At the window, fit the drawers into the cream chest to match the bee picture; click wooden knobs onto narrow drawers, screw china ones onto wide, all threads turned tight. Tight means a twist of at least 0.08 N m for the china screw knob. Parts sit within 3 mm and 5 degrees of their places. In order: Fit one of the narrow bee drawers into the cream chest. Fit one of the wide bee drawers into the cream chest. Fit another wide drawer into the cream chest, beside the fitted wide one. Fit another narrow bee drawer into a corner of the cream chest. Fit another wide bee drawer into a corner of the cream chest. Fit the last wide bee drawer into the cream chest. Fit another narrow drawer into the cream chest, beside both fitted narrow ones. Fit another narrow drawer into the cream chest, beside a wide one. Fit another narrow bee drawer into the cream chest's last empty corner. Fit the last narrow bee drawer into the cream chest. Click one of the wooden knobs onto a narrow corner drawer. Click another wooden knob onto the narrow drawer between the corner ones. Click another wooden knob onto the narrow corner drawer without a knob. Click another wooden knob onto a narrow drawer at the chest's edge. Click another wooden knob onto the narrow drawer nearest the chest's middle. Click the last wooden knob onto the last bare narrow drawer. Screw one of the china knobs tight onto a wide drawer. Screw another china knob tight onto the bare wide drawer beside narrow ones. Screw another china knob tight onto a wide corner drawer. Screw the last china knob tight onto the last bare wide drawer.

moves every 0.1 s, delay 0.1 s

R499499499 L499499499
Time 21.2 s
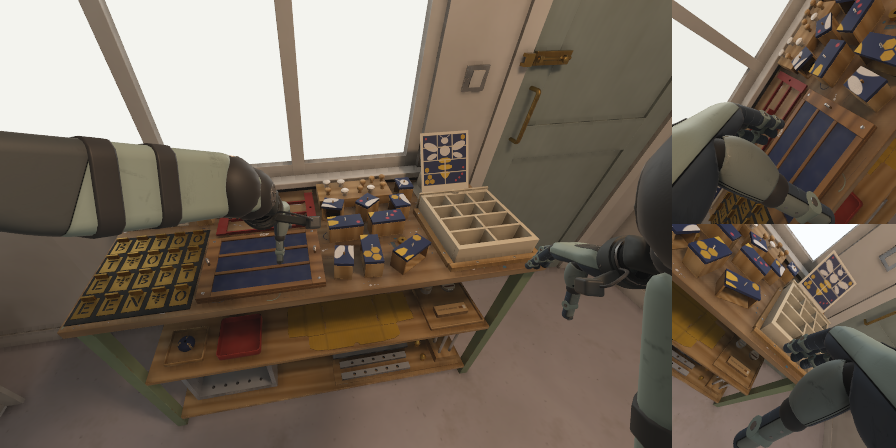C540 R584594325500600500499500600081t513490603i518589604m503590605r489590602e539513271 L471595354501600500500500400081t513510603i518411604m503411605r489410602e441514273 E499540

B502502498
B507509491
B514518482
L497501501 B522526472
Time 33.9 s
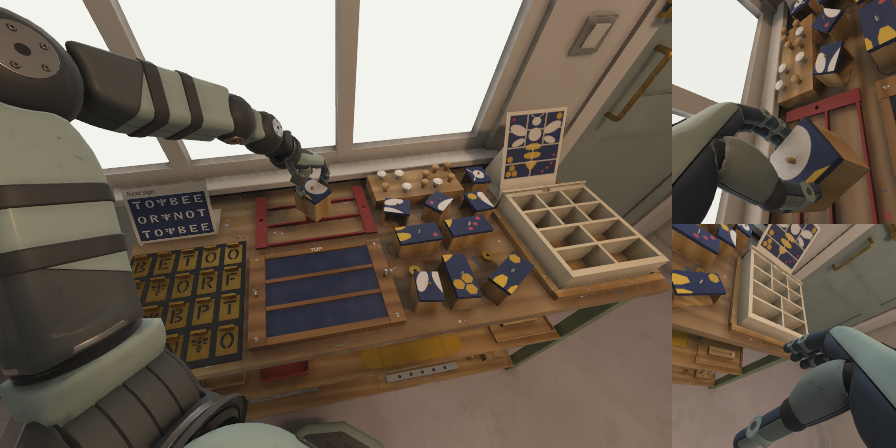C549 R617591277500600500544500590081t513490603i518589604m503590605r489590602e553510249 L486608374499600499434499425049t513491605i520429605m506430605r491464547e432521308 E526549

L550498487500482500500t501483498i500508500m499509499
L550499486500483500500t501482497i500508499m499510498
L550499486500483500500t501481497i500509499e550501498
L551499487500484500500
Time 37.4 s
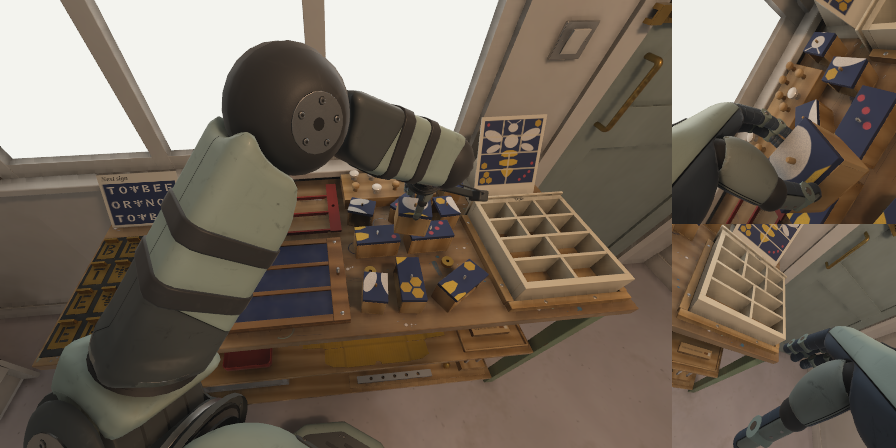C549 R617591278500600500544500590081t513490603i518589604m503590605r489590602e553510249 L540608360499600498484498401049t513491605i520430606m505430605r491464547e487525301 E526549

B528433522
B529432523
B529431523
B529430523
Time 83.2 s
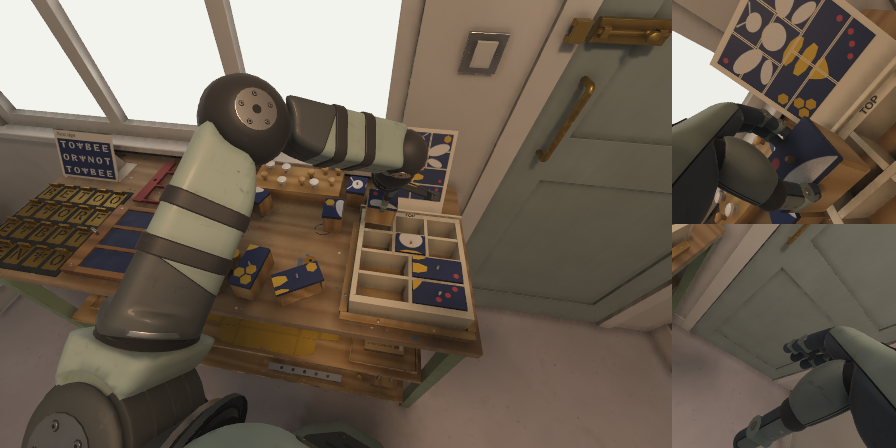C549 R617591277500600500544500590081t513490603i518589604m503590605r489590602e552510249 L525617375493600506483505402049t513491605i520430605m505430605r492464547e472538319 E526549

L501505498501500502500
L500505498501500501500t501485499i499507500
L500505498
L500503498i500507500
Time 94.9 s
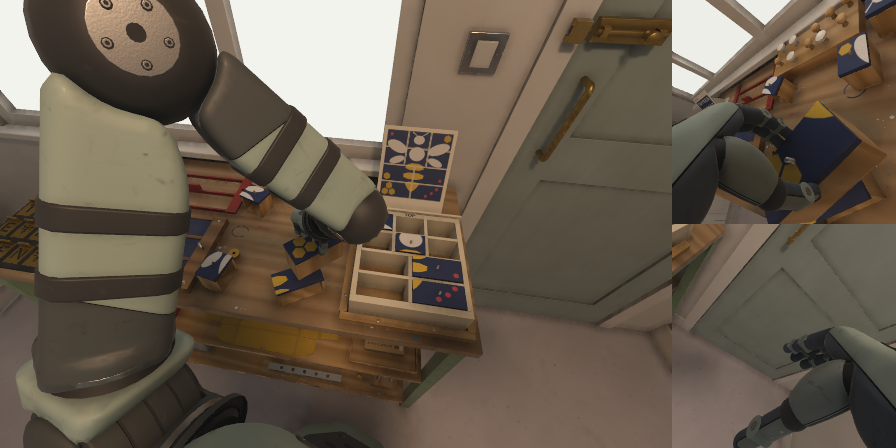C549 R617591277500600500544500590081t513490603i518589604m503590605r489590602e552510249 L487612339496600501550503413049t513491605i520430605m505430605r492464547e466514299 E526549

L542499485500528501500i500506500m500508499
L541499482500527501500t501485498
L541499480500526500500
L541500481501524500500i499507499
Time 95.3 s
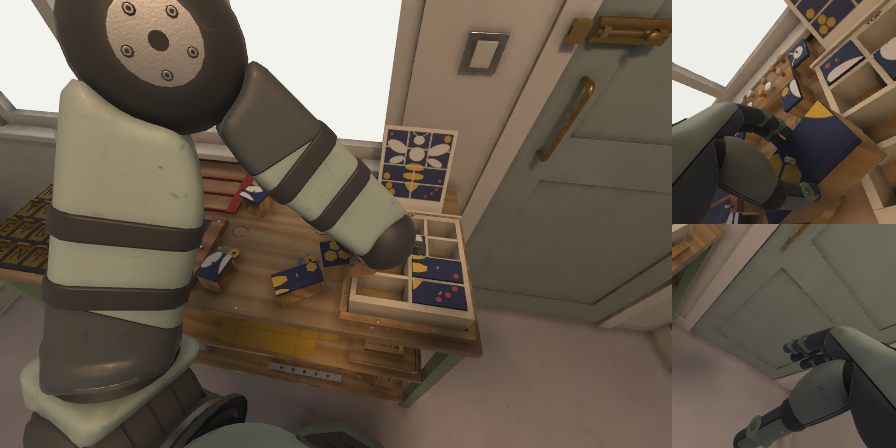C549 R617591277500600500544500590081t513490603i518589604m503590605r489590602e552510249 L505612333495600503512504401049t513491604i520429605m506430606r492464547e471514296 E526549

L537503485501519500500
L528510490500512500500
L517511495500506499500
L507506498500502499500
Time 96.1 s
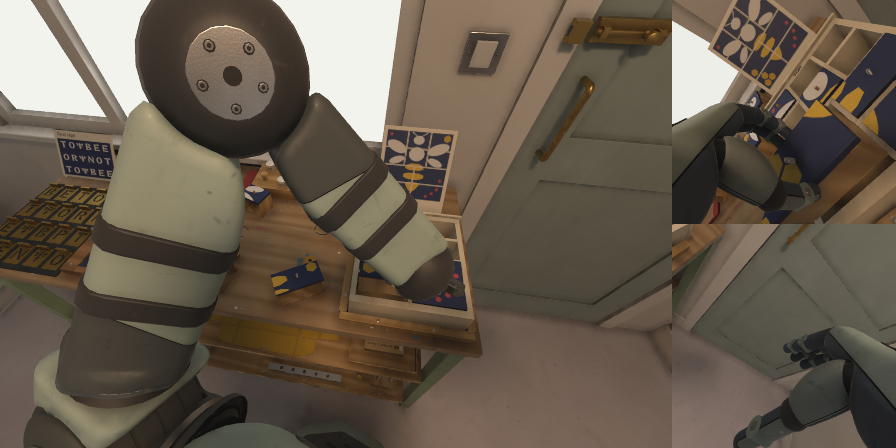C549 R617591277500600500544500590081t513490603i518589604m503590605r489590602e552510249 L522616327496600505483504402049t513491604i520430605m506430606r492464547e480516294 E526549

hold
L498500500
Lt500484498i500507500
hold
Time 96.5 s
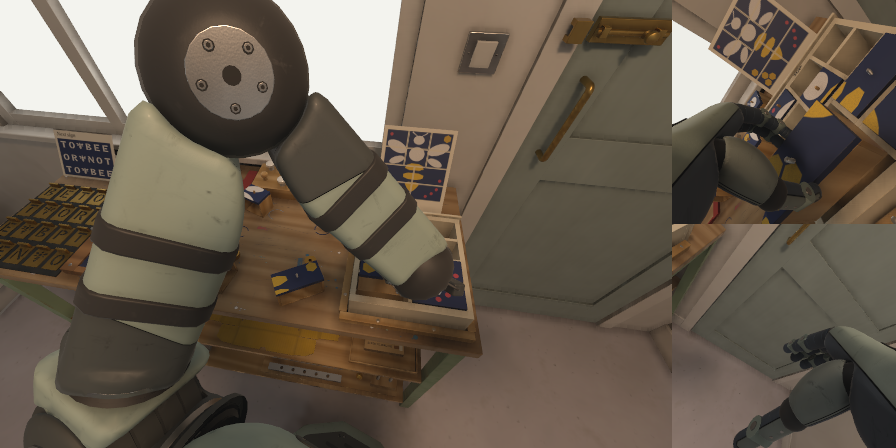C549 R617591278500600500544500590081t513490603i518589604m503590605r489590602e552510249 L522616327496600505483505402049t513492605i520429605m506430606r492464547e480516294 E526549

L498499499
Lm499509498
hold
L500501500501500502500
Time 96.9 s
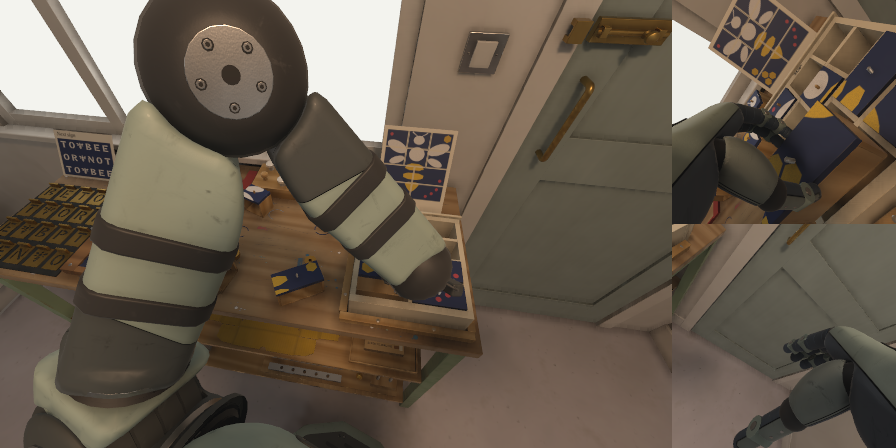C549 R617591277500600500544500590081t513490603i518589604m503590605r489590602e552510249 L522616327496600505483504402049t513491604i520430605m506430606r492464547e480516294 E526549

L500504499503500504500
L500505499503500505500
L500505498502500503500
L500504499
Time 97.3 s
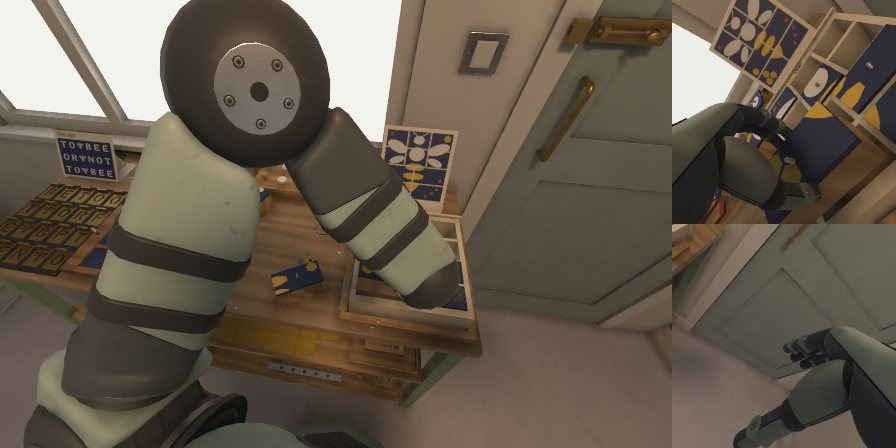C549 R617591277500600500544500590081t513490603i518589604m503590605r489590602e552510249 L522617327492599508483506402049t513491604i520430605m505430605r492464547e484518293 E526549

L499505499
L499504499
L501502498
L502501498
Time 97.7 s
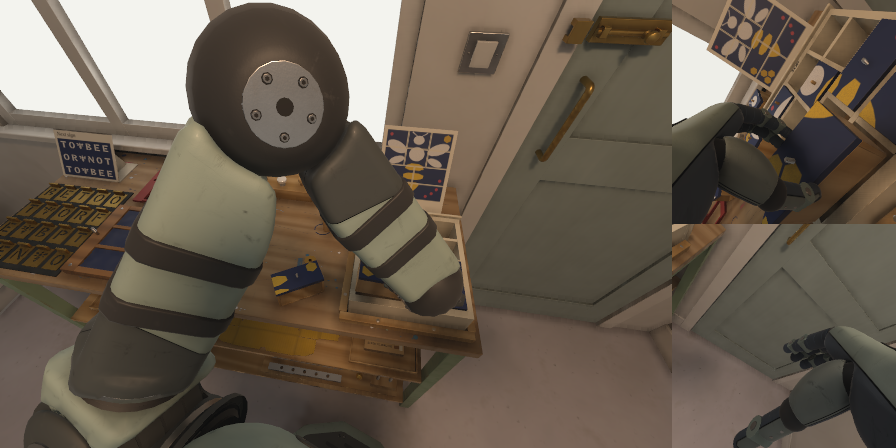C549 R617591277500600500544500590081t513490603i518589604m503590605r489590602e552510249 L522620327491599509483507402049t513491604i520430605m505430605r492464547e486519293 E526549

L502500498
L500501499
L498501500499500499500
L497503501497500498500
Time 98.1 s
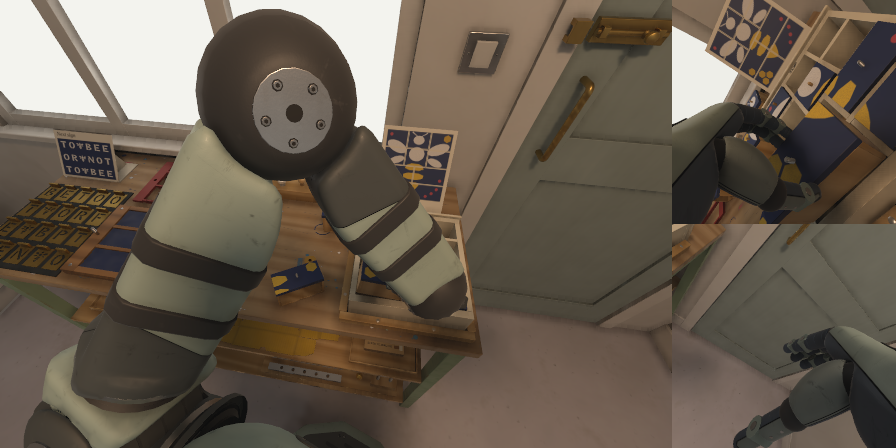C549 R617591278500600500544500590081t513490603i518589604m503590605r489590602e552510249 L523620326491599509483507402049t513491604i520430605m505430605r492464547e487520293 E526549

L496503502497500497500
L496504502497500497500
L496504501497500497500
L496505501497500498500
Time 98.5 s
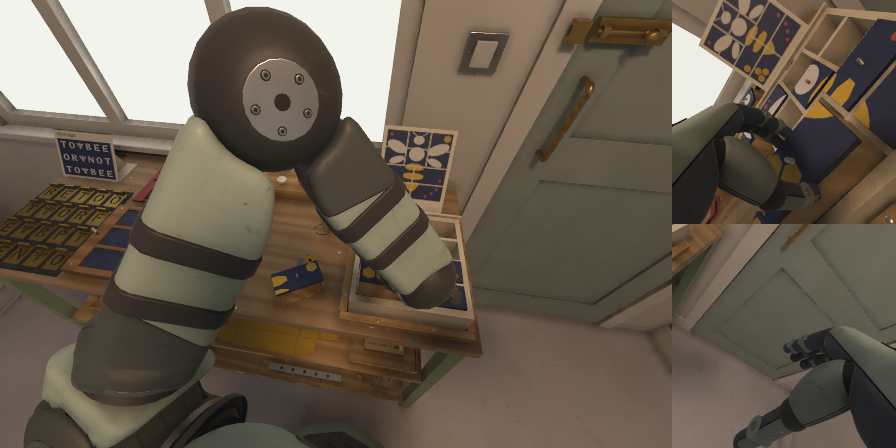C549 R617591278500600500544500590081t513490603i518589604m503590605r489590602e552510249 L523622327494600505483504402049t513491604i520430605m505430605r492464547e484520296 E526549

L497505501
L498505500499500499500
L498505500
L498505499
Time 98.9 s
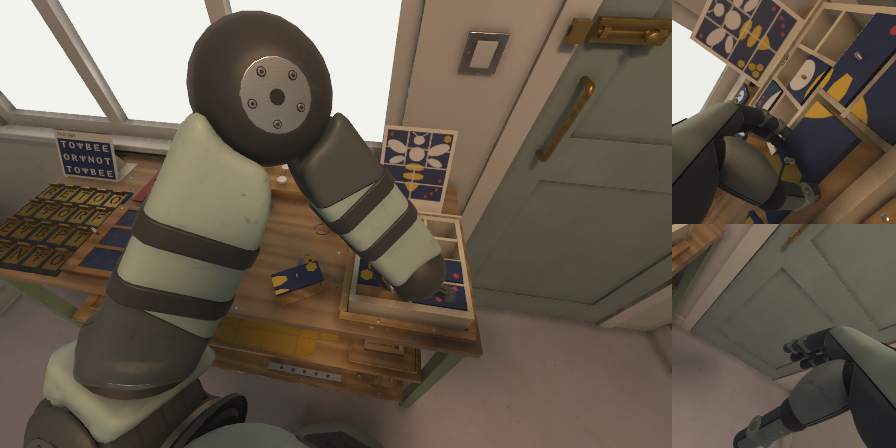C549 R617591277500600500544500590081t513490603i518589604m503590605r489590602e552510249 L522624327496600502483501401049t513491604i520430605m505430605r492464547e483521298 E526549

L499505499
L499504499
L499504500
L498505500
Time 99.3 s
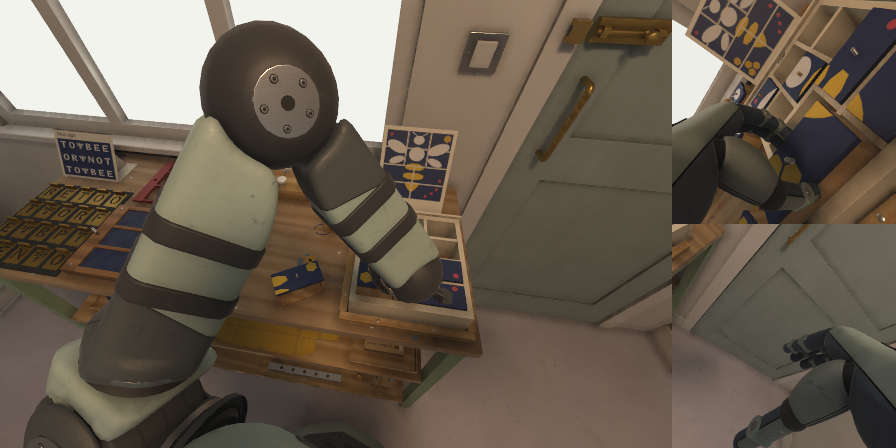C549 R617591277500600500544500590081t513490603i518589604m503590605r489590602e552510249 L522627327496600502483501401049t513491604i520430605m505430605r492464547e485523299 E526549

L499505499
L499505499
L499505499
L498505499
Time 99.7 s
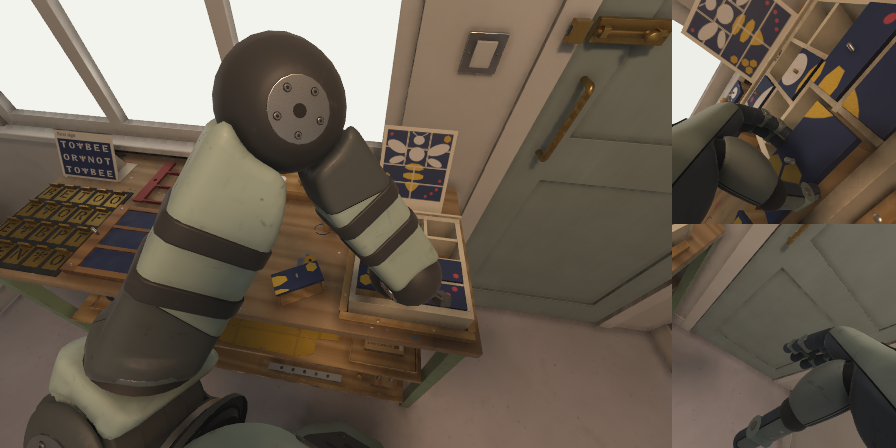C549 R617591277500600500544500590081t513490603i518589604m503590605r489590602e552510249 L522629327496600502483501401049t513491604i520430605m505430605r492464547e486524300 E526549

L499505499
L499505499
L499505500
L499505500
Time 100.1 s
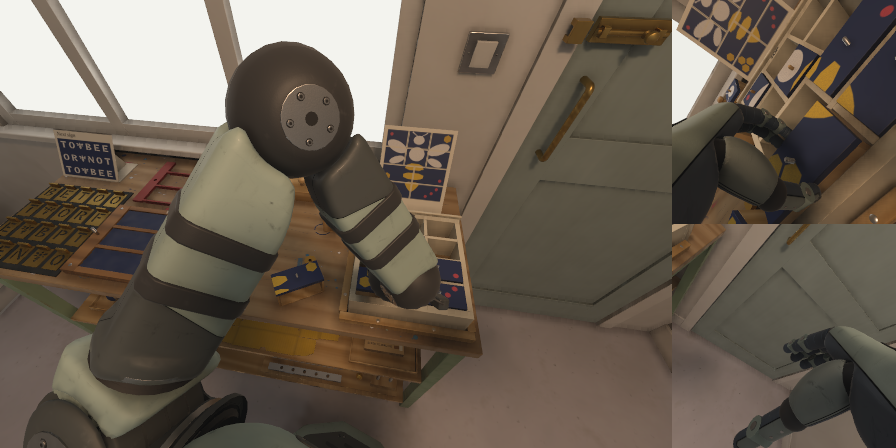C549 R617591277500600500544500590081t513490603i518589604m503590605r489590602e552510249 L522631327496600502483501401049t512491604i520430605m505430605r492464547e487526300 E526549

L499505499
L498505499
L498504499
L499504499
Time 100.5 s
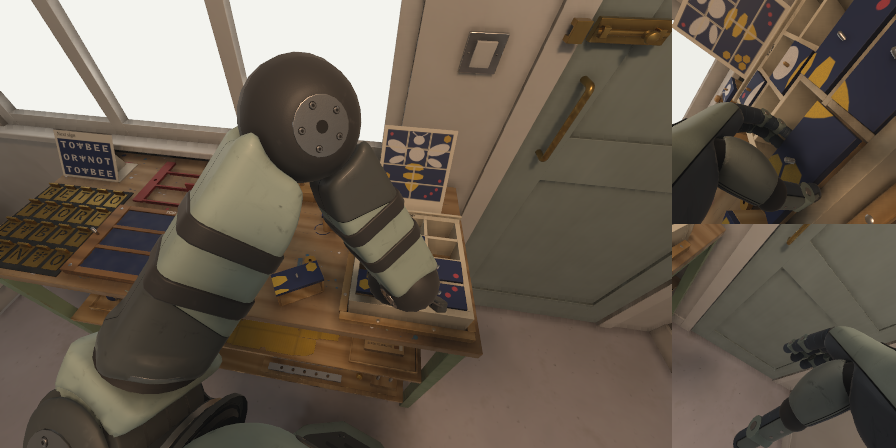C549 R617591277500600500544500590081t513490603i518589604m503590605r489590602e552510249 L522634327496600502483501401049t512491604i520430605m505430605r492464547e489527301 E526549

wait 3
Lt501489499i499505500m500506499
Lt500498500i500501500m500501500
Lt500501500i500499500m500499500
hold
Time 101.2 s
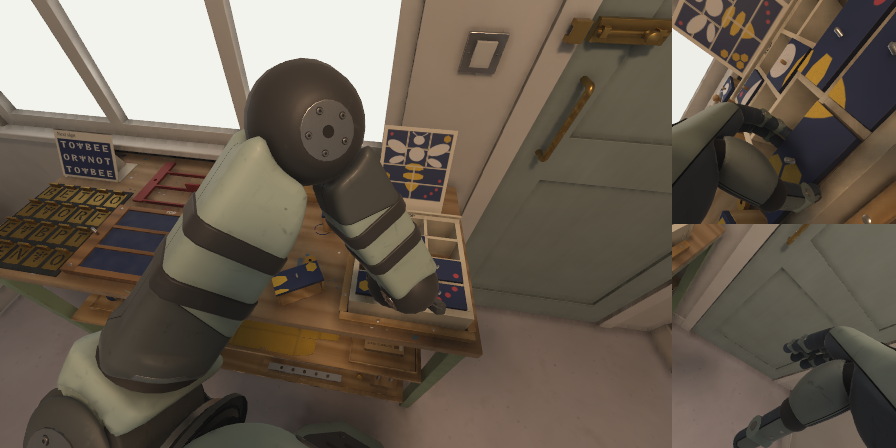C549 R617591277500600500544500590081t513490603i518589604m503590605r489590602e552510249 L522635327496600502483501401051t512492604i520429605m505429605r492464547e489528301 E526549

Lt500501500i500499500m500499500
Lt500501500i500499500m500499500
Lt500504500i500496500m500496500
Lt500505500i500495500m500495500r500501503
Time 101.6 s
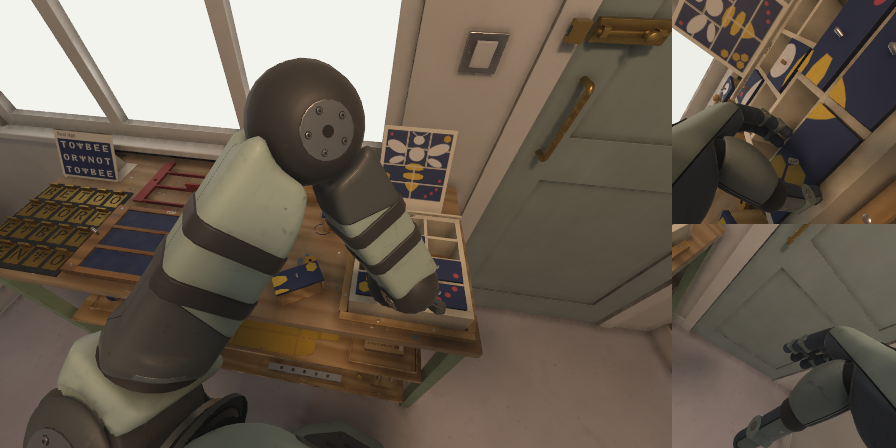C549 R617591277500600500544500590081t513490603i518589604m503590605r489590602e552510249 L522635327496600502483501401054t512494604i520427605m505427605r492464547e489528301 E526549

Lr500501504
Li500499500r500501504
Lr500501504
L499499500r500501504
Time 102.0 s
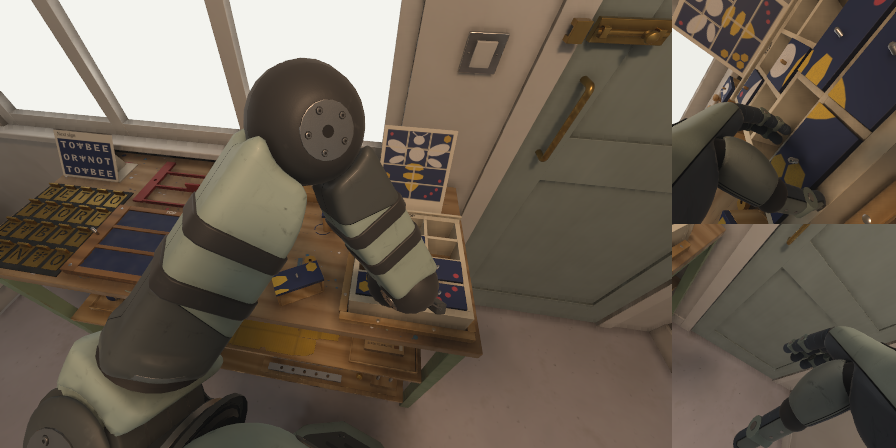C549 R617591277500600500544500590081t513490603i518589604m503590605r489590602e552510249 L522635327496600502483501401062t512498604i520423606m505423605r492465551e489528301 E526549

L498494500500501500500
L498482500500504500500r500501502e485489501
L496475501500511500500
L489480505500522499500
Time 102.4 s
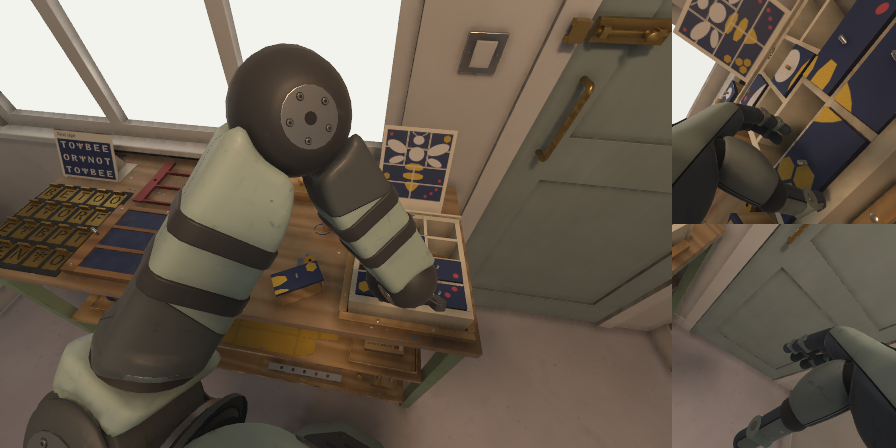C549 R617591277500600500544500590081t513490603i518589604m503590605r489590602e552510249 L521629328496600502476501403062t512498604i520423606m505423605r492466555e483524302 E526549

L482489510499531499500
L480497514499536500500
L480500515499537500500
L478501511499537500500
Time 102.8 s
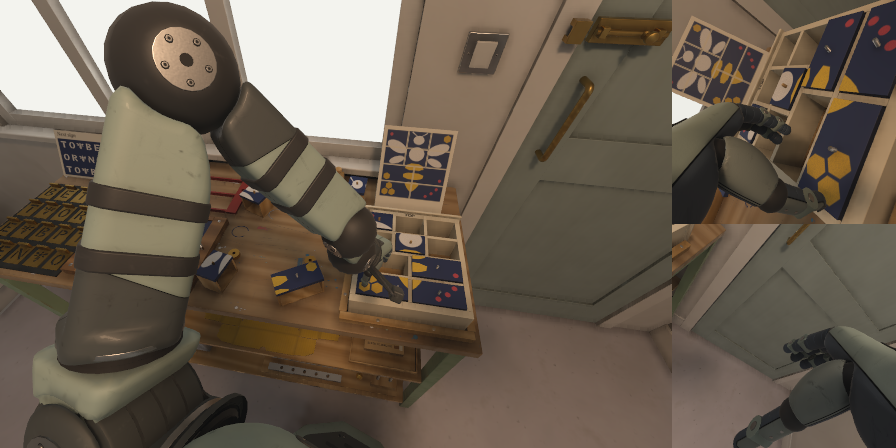C549 R617591278500600500544500590081t513490603i518589604m503590605r489590602e552510249 L516626332498600502439500421062t512498604i520423606m505423605r492466555e465522310 E526549

L475500504499537500500e422524517
L473500496500537499500e430524507
L472500492500537499500e442521500
L473500492500538500500
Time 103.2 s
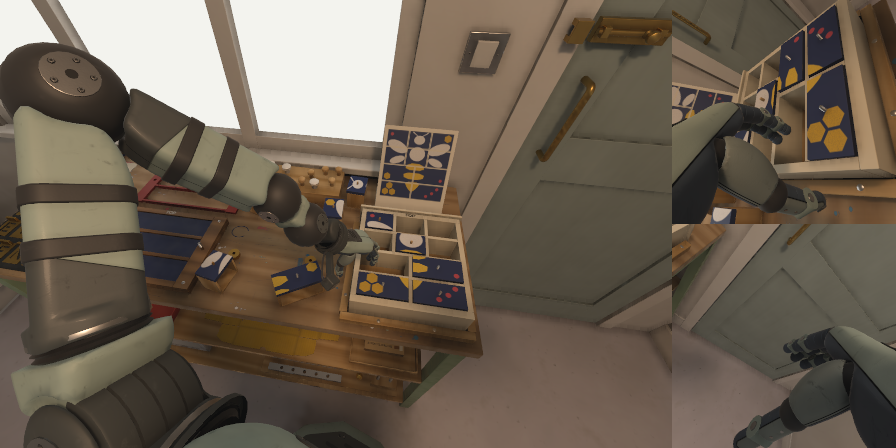C549 R617591277500600500544500590081t513490603i518589604m503590605r489590602e553510249 L506626333500600502408501461062t512498604i520423606m505423605r492466555e434530317 E526549

L475500494499538500500
L478501497499539501500
L479501500499539501500
L479501502499539501500
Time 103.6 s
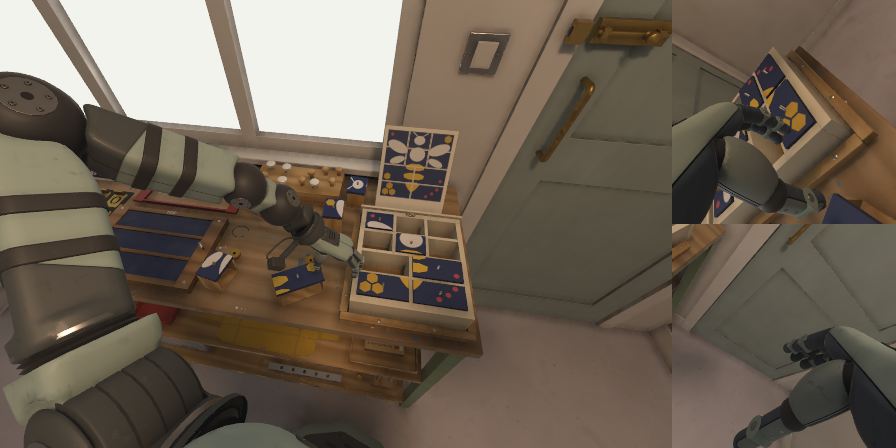C549 R617591278500600500544500590081t513490603i518589604m503590605r489590602e553510249 L496627332501600502401500515062t512498604i520423606m505423605r492466555e421535315 E526549

L478500502499539500500
L477500502499539500500
L476500502500539501500
L475500503500537501500
